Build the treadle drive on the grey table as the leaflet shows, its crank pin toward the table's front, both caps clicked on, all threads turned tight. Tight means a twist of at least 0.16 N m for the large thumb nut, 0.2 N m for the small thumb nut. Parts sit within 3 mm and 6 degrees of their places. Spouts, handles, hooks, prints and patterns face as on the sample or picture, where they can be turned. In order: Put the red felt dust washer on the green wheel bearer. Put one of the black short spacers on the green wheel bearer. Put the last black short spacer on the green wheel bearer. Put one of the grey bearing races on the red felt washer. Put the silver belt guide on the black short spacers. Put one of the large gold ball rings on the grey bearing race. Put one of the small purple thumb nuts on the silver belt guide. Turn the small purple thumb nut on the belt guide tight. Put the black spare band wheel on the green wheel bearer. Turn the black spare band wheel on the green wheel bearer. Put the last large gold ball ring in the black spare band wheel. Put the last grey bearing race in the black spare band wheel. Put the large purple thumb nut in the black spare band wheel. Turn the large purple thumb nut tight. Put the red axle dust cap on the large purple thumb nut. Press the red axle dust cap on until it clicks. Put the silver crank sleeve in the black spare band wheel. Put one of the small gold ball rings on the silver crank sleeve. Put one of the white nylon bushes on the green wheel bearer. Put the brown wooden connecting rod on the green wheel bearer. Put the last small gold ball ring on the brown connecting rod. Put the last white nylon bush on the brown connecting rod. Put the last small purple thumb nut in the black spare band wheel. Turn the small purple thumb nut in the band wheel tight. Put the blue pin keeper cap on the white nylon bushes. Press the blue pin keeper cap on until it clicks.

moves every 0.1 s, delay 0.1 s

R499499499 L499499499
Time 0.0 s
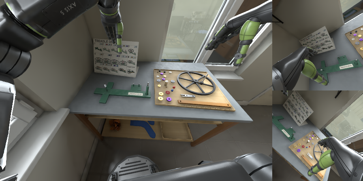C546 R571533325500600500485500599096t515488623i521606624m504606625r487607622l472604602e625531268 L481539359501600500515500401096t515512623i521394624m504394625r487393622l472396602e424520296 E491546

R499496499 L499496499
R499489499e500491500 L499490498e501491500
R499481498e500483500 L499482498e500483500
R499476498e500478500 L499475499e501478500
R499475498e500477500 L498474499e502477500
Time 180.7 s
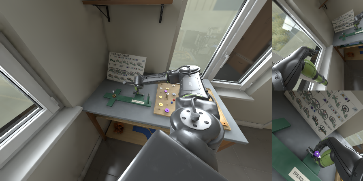C542 R501639400500600499508501600016t511533623i525563625m507565626r490543556l478542551e565561345 L420528210490596525535527410096t515512623i521394624m504394625r487393622l472396602e402546138 E452542

hold
Rt512532485
hold
hold
hold
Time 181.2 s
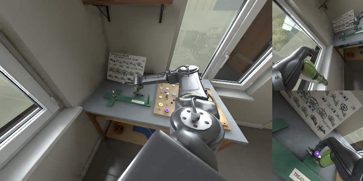C542 R501639400500600500510500600016t512533623i525563625m507565626r490543556l478542551e564561346 L420528210490596525535527410096t515512623i521394624m504394625r487393622l472396602e402546138 E452542

hold
R503500499500509500500t512533485
R503500498500516500500
R503500498500512500500
Rt513533484i496481492
hold
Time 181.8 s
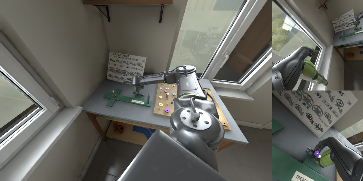C542 R501639400500600500523500597016t512533623i525563625m507565626r490543556l478542551e562562346 L420528210490596525535527410096t515512623i521394624m504394625r487393622l472396602e402546138 E452542

hold
hold
hold
hold
R502500499499509500500
R502500499499515500500t513533484i495480492
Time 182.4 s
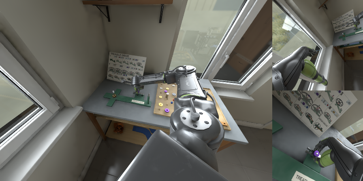C542 R501639400500600500525500597016t513533623i526563625m507565626r490543556l478542551e561563347 L420528210490596525535527410096t515512623i521394624m504394625r487393622l472396602e402546138 E452542

R502500498500512499500
hold
hold
hold
hold
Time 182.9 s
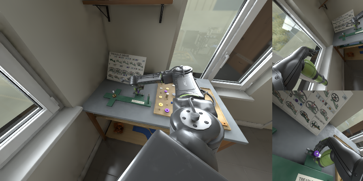C542 R501639400500600500537500593016t514533624i525563625m507565626r490543556l478542551e558563348 L420528210490596525535527410096t515512623i521394624m504394625r487393622l472396602e402546138 E452542

Rt514533484m498480491
hold
hold
R502500498499509500500
R502499498499515500500
R502500498500512500500
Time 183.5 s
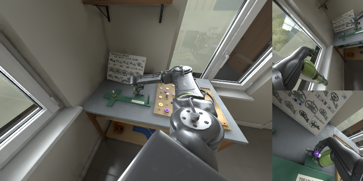C542 R501639400500600500541500591017t517532624i525563625m507564626r490543556l478542551e557564348 L420528210490596525535527410096t515512623i521394624m504394625r487393622l472396602e402546138 E452542

R502500498
Rt495523489m498480490
Rt489510496i498486495m499484493
hold
R498496495t492506498i499487496m501491496r500500501l500500501
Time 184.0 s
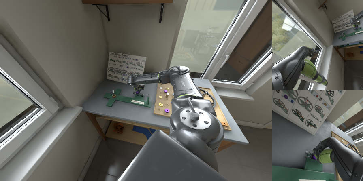C542 R502639400500600500551500586000t531555615i523558624m505554622r490543556l478542551e555564348 L420528210490596525535527410096t515512623i521394624m504394625r487393622l472396602e401546137 E452542

R497493499t491496503i499493498m500498499r500498504l500500502
R497488501500500500500t489482507i500502500m500506501r500496505l501497505
R496484500t488477508i501506501m500510502r500498508l501497507
R498487499t490479507m500510503r500499506
R500493500t492488503m500505502r500500504
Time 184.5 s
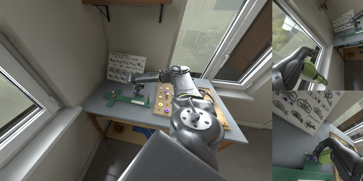C542 R502635401501600500551500586008t521538623i523561625m506560624r490540563l479539557e555563349 L420528210490596525535527410096t515512623i521394624m504394625r487393622l472396602e401546138 E452542

Rt495496501r500500502l500500502
hold
Rr500500501
hold
hold
R499498500
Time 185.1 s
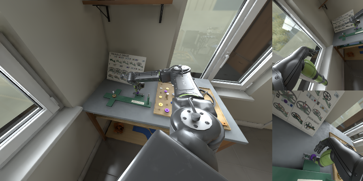C542 R502634401500600500551500586018t515531625i524563625m506563625r490540566l478539560e556563349 L420528210490596525535527410096t515512623i521394624m504394625r487393622l472396602e401546138 E452542

hold
hold
hold
R500499499500497500500t500492500i500508500m500508500
R500499499500493500500
R500499499500489500500
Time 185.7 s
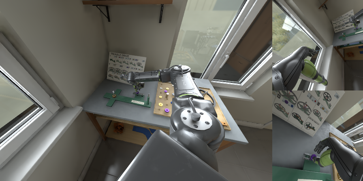C542 R501634401501600500548500588024t515527625i524566625m506567625r490540566l478539560e557563348 L420528210490596525535527410096t515512623i521394624m504394625r487393622l472396602e401546138 E452542

R500499498500486500500
R500499499500484500500
R500499499500483500500
R500499499500482500500
R500499499500482501500
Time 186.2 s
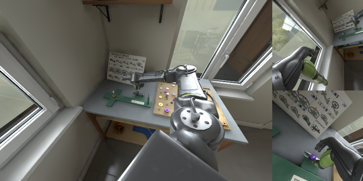C542 R501634401501600500521500598033t515523625i524571625m506571625r490540566l478539560e563561346 L420528210490596525535527410096t515512623i521394624m504394625r487393622l472396602e401546138 E452542

R500499499500483501500
R500499499500483500500
R500499498500482500500
R500499498500482500500
R500498499500484500500
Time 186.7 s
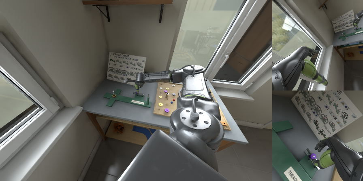C542 R501634400500600500486500599033t515523625i524571625m506571625r490540566l478539560e570560343 L420528210490596525535527410096t515512623i521394624m504394625r487393622l472396602e401546138 E452542

R499498500500486500500
R499499500500490500500
R500499499500493500500
hold
hold
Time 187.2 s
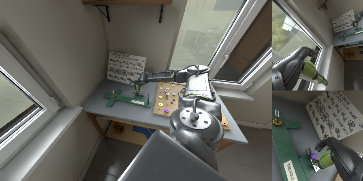C542 R501634400500600501467500594033t515523625i524571625m506571625r490540566l478539560e572559342 L420528210490596525535527410096t515512623i521394624m504394625r487393622l472396602e401546138 E452542

hold
hold
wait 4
R500505498t500505499i499499500m500498499
R500510497499500500500t501509499i499497500m500496499r500500498l501500498
R500511497t500504500i500499500m500499500r499500500l501500500
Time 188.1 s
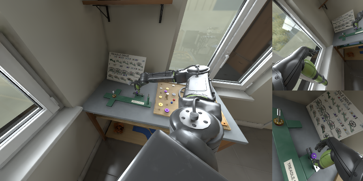C542 R501635400500600500466500594031t515525624i524570625m506570625r490540566l478539560e572559342 L420528210490596525535527410096t515512623i521394624m504394625r487393622l472396602e401546138 E452542

R500509497t500498500i500499500r500500501
Rr500500501l500500501
hold
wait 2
Rt500504500i500496500m500495500
hold
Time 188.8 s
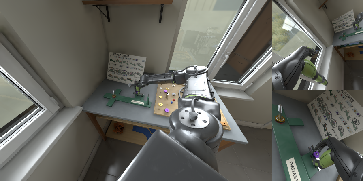C542 R501639399500600500466500594030t515525624i523569625m506569625r490540566l479539560e572560342 L420528210490596525535527410096t515512623i521394624m504394625r487393622l472396602e401546138 E452542

Ri500496500m500495500
Rt500503500i500496500m500500499
Rt500503500i500495500
Rt500499500i501500500m500499500
R500500499t501512497i499494498m500493498r500500499l500500499
Rt502525491i498488495m499486495r500500497l500500497
Rt504534485i497482493m499482492l501500497
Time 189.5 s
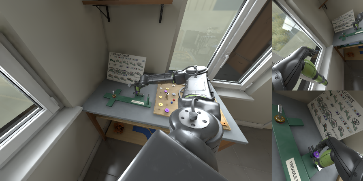C542 R501639399500600500466500594019t515530624i524564625m506565625r490540566l479539559e572560342 L420528210490596525535527410096t515512623i521394624m504394625r487393622l472396602e401546138 E452542

Rt502526490i498487496m499487495r500500497
Rt502522492i498489496m500489496r500500497l501501497
hold
Rr500500497
Rr500500497l500500498
hold
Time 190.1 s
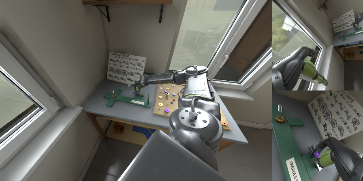C542 R501639399500600500466500594018t516531624i524563625m506564625r490540561l479540554e572560342 L420528210490596525535527410096t515512623i521394624m504394625r487393622l472396602e401546138 E452542

hold
Rt501521492r500501498l500501498
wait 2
R500499500500506501500e498496502
R500499500500512501500r499501499l500501499
R500499500500515500500
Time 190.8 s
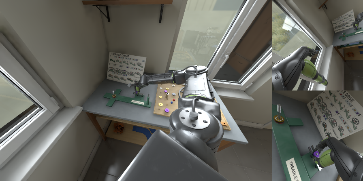C542 R501639399500600500470500595018t515531624i524563625m506564625r490541557l478541551e571560342 L420528210490596525535527410096t515512623i521394624m504394625r487393622l472396602e401546138 E452542

R501499500500514499500
R501499500500508500500t504523491i498488496m500487494r500502499
R501499500500503500500t506527489i498487495m500485493
Rt507530487i498486495m499484492
Rt507531486i497485495m499483492
